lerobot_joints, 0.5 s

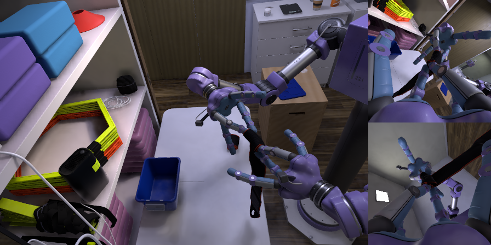R joints 53 11 76 134 -125 -110, 681 -90 547, 0 98 -22, -98 -4 -20, 0, tips 0 -9 182, 142 0 161, 0 11 184, -142 0 161. L joints 52 0 72 121 -116 162, 704 -9 532, 0 -99 -14, 0 -14 99, 0, tips 0 9 183, 115 0 177, 3 -10 184, -116 0 177. Camera 1078 303 1140, -30 -66 -69, -83 54 -15
{"right_j1.pos": 52.8, "right_j2.pos": 10.7, "right_j3.pos": 76.1, "right_j4.pos": 134.0, "right_j5.pos": -125.0, "right_j6.pos": -109.9, "right_grip.pos": 0, "right_thumb_x.pos": 0.0, "right_thumb_y.pos": -8.8, "right_thumb_z.pos": 181.7, "right_index_x.pos": 141.6, "right_index_y.pos": 0.1, "right_index_z.pos": 160.8, "right_middle_x.pos": 0.0, "right_middle_y.pos": 10.6, "right_middle_z.pos": 184.0, "right_ring_x.pos": -142.4, "right_ring_y.pos": -0.2, "right_ring_z.pos": 160.6, "left_j1.pos": 52.3, "left_j2.pos": -0.3, "left_j3.pos": 71.7, "left_j4.pos": 121.4, "left_j5.pos": -115.8, "left_j6.pos": 162.1, "left_grip.pos": 0, "left_thumb_x.pos": 0.0, "left_thumb_y.pos": 8.5, "left_thumb_z.pos": 182.7, "left_index_x.pos": 115.4, "left_index_y.pos": -0.2, "left_index_z.pos": 177.1, "left_middle_x.pos": 3.4, "left_middle_y.pos": -10.0, "left_middle_z.pos": 183.7, "left_ring_x.pos": -115.5, "left_ring_y.pos": -0.4, "left_ring_z.pos": 176.8}

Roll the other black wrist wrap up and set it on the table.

{"right_j1.pos": 53.2, "right_j2.pos": 10.7, "right_j3.pos": 75.0, "right_j4.pos": 133.9, "right_j5.pos": -125.1, "right_j6.pos": -110.5, "right_grip.pos": 0, "right_thumb_x.pos": 0.0, "right_thumb_y.pos": 3.7, "right_thumb_z.pos": 174.3, "right_index_x.pos": 126.7, "right_index_y.pos": 0.1, "right_index_z.pos": 171.0, "right_middle_x.pos": 0.0, "right_middle_y.pos": -10.5, "right_middle_z.pos": 173.3, "right_ring_x.pos": -127.4, "right_ring_y.pos": -0.2, "right_ring_z.pos": 170.9, "left_j1.pos": 52.3, "left_j2.pos": -0.3, "left_j3.pos": 71.7, "left_j4.pos": 121.3, "left_j5.pos": -115.8, "left_j6.pos": 162.1, "left_grip.pos": 0, "left_thumb_x.pos": 0.0, "left_thumb_y.pos": -5.3, "left_thumb_z.pos": 175.7, "left_index_x.pos": 115.0, "left_index_y.pos": -0.2, "left_index_z.pos": 177.2, "left_middle_x.pos": 0.3, "left_middle_y.pos": 9.7, "left_middle_z.pos": 174.2, "left_ring_x.pos": -116.2, "left_ring_y.pos": -0.3, "left_ring_z.pos": 176.9}
